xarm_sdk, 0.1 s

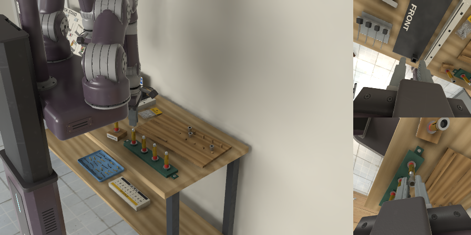R 289 69 871, 0 -1 -100, 71 71 -1, 15. L 319 421 982, 0 0 -100, 34 -94 0, 27. Base. Camera -435 -1180 1749, 51 69 -52, 80 -60 0
right.set_servo_cartesian([289.0, 68.7, 871.2, -179.6, 0.2, 135.2])
right.set_gripper_position(137)
left.set_servo_cartesian([319.3, 421.3, 981.9, 180.0, 0.2, 19.8])
left.set_gripper_position(243)
base.move(0.0, 0.0, 0.0)

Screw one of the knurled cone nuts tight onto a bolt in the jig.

right.set_servo_cartesian([279.3, 76.7, 870.5, -179.5, -0.1, 135.6])
right.set_gripper_position(0)
left.set_servo_cartesian([319.6, 421.1, 981.9, 180.0, 0.2, 19.8])
base.move(-0.2, 0.2, 0.0)
